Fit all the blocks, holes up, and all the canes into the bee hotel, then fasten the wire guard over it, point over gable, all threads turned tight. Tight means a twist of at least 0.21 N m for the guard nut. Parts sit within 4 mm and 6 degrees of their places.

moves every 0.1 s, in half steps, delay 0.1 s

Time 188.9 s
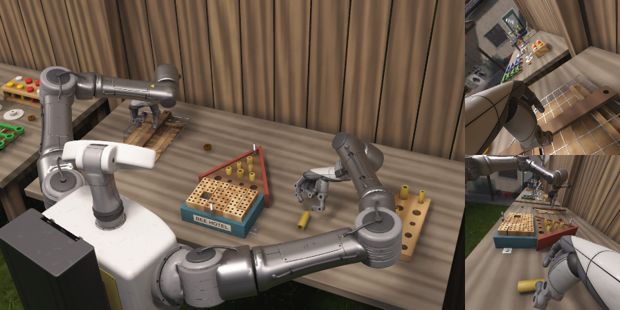C536 R538785566467590471432499573020t516526622i517576623m507547580r489543571e565730477 L410781674500600500595500468025t514478634i517421636m506453580r489456571e358713623

R500504504493464505500
R500506504491462505500
R499506503491462504500
R497508503493468503500
R498510501494474502500
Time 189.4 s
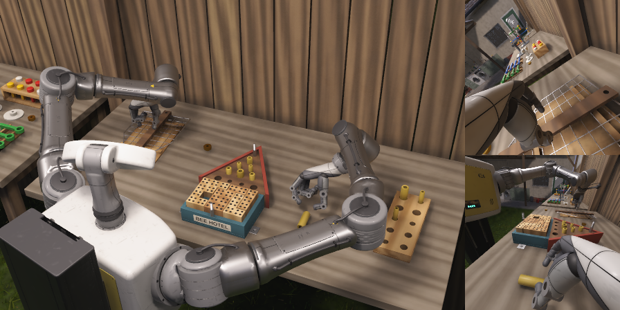C536 R538786567476586454411499545021t515525622i517577623m507547580r489543572e560735497 L410781674500600500595500468025t514478634i517421636m506453580r489456571e358713623

R500508500
R499502498
hold
hold
R495516493500496500500
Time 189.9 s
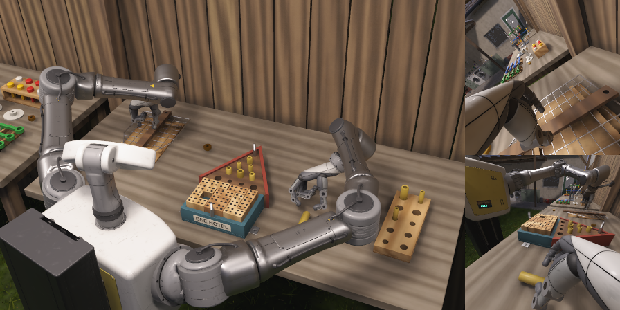C536 R538787567478585452408499540021t515525622i517577623m507547580r489543572e558736500 L410781674500600500595500468025t514478634i517421636m506453580r489456571e358713623

R494534489e498516507
R494538489499496498500e499516509
R495530491501496497500e500514506
R495522491e500512504
R495514493
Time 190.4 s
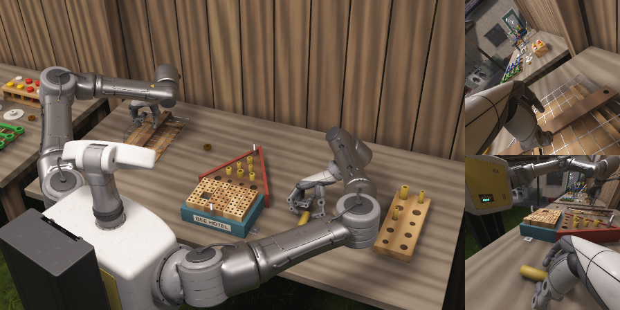C536 R537795566481585451407500536021t515525622i517577623m507547580r489543572e558739500 L410781674500600500595500468025t514478634i517421636m506453580r489456571e358713623

hold
R499502498
hold
hold
R499498496500498500500
R499500496
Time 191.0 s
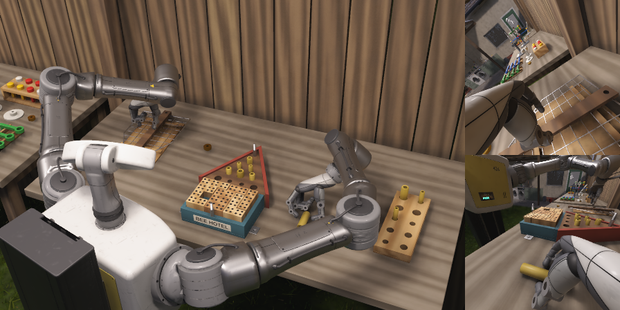C536 R537797565481585451407500536021t515525622i517577623m507547580r489543572e559740500 L410781674500600500595500468025t514478634i517421636m506453580r489456571e358713623

R499500498500500500500
R499502498
Rt500502500i500499500
Rt501505500i500495500
hold
Rt501505500i501495500
